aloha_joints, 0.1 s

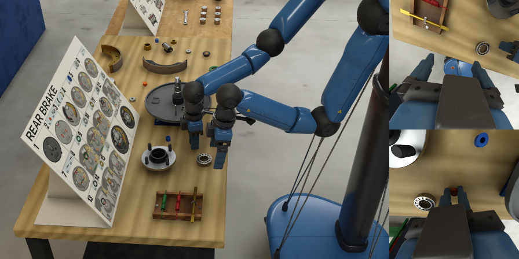R joints -30 40 38 0 -79 19, 573 64 880, 0 0 -100, 18 -98 0, 20. L joints 5 9 109 0 -110 0, 501 252 996, 14 1 -99, 8 -100 0, 94. Torso joints 791. Base. Camera 560 1415 2038, 1 -78 -63, -100 0 -1
[0.086, 0.154, 1.900, -0.002, -1.912, -0.004, 1.00, -0.517, 0.704, 0.669, 0.000, -1.375, 0.333, 0.22, 0.791, 0.000, 0.000, 0.000]

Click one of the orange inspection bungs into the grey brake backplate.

[0.086, 0.154, 1.900, -0.002, -1.912, -0.004, 1.00, -0.517, 0.704, 0.669, 0.001, -1.375, 0.333, 0.00, 0.791, 0.000, 0.000, 0.000]
